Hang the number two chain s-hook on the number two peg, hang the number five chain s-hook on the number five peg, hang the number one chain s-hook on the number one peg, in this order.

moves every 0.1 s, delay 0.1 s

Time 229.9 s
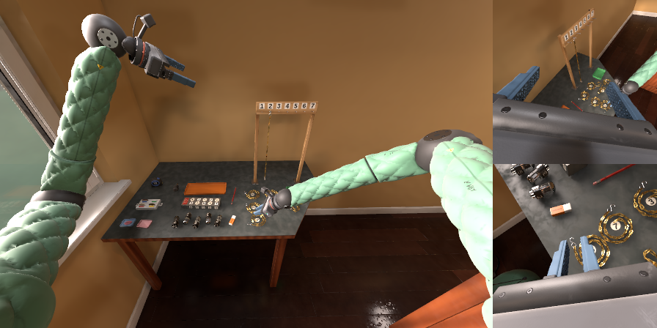C534 R515681398440576526535497594020e623546343 L452514411568545558547534419110e359592335

R500525495497492499500e454498520
R501517495497495499500e475508511
R502507497499498500500e486506506 L504497497
Re488504505
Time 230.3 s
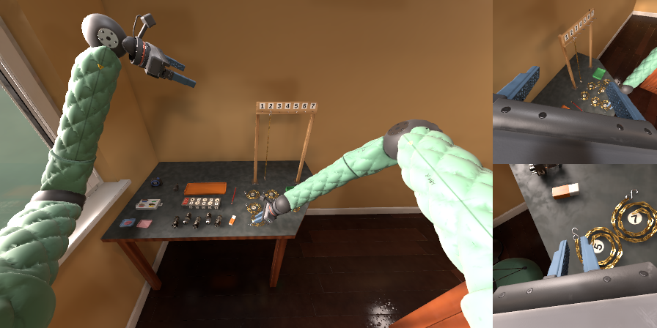C534 R515691397438577517526500597020e615546347 L453514411568545558547534419110e360592334

hold
R500498499 L500498499
hold
R500499499
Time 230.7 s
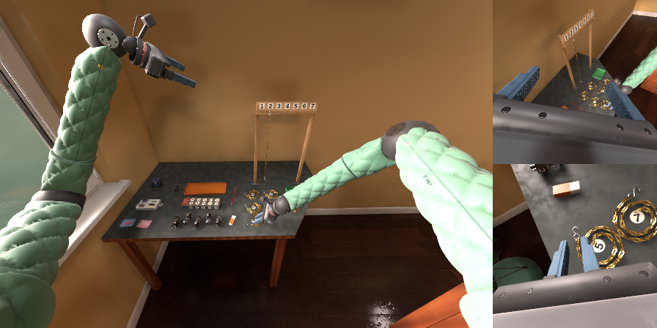C534 R515691397438577516526500597020e614547347 L453514411568545558547534419110e359592335

hold
R501499500 L502498498
hold
hold
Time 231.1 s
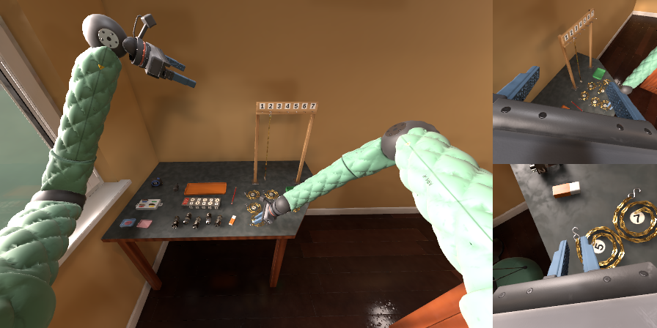C534 R515691397438577517526500597020e614547347 L453514411568545558547534419110e359592335

hold
R489502502
R478506505
R475510505
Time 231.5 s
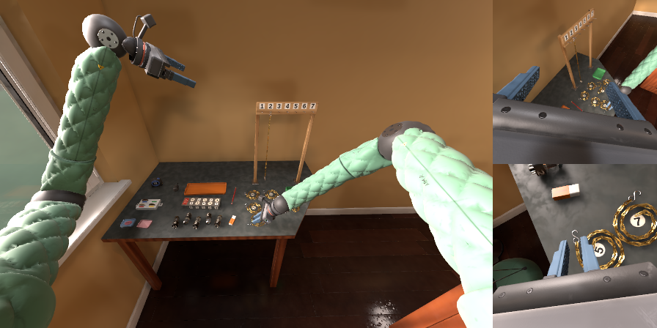C534 R511692398438577516526500597020e612547348 L452514411568545558547534419110e359592335

R479511505
R487513502
R496513500
R500511498 L503498497
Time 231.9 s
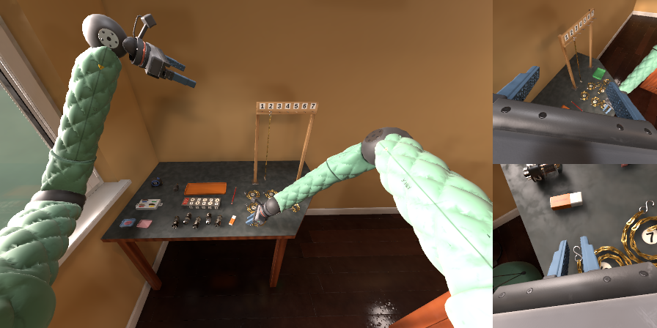C534 R504698400438577516526500597020e604553351 L453514411568545558547534419110e360592334

R501509498
hold
R500501499
hold
